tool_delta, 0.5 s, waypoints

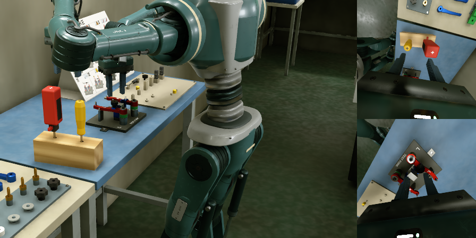R -189 622 1697, 0 100 0, -83 0 -56, 36. L -292 460 1406, 0 100 0, -93 0 37, 56. Base. Camera 734, 2 39 92, 100 -4 0

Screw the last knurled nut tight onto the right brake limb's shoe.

R407413498500500432500 L500500500 B500500500
